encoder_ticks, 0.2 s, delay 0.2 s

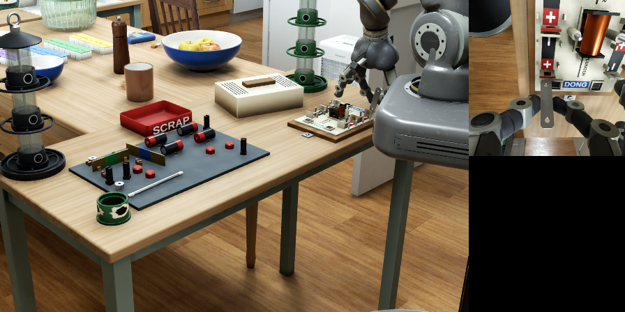R joints 31 22 -27 138 -11 13 -27, 246 -367 824, -5 -26 -96, 92 -39 6, 10, tips 0 -19 175, 30 98 175, 0 15 178, -30 109 169. Torso joints 702. Base. Camera -20 1280 1403, 34 -84 -42, -93 -37 1
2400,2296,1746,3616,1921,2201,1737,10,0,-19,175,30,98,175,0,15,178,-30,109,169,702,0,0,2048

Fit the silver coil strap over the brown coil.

2372,2288,1732,3623,1916,2206,1751,0,0,-15,174,30,101,173,0,9,175,-30,110,169,702,0,0,2048
